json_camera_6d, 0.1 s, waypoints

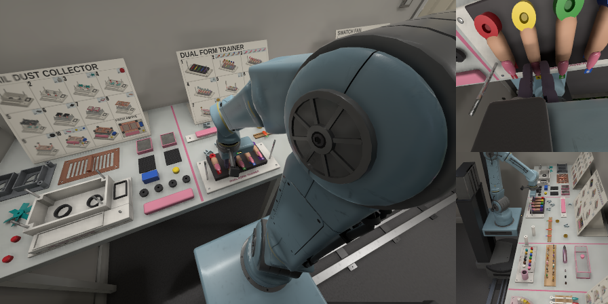R 0 40 560, -1 66 75, 93 -27 26, 12. Base. Camera 501, 0 -66 -75
{"arm": {"position": [0.000, 0.040, 0.560], "rotation": [-0.377, -0.696, 0.611, 0.926, -0.273, 0.260], "gripper": 0.012}, "base": [0.000, 0.000, 0.000]}

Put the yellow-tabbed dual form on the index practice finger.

{"arm": {"position": [0.001, 0.039, 0.558], "rotation": [-0.376, -0.699, 0.609, 0.927, -0.271, 0.260], "gripper": 0.010}, "base": [0.000, 0.000, 0.000]}
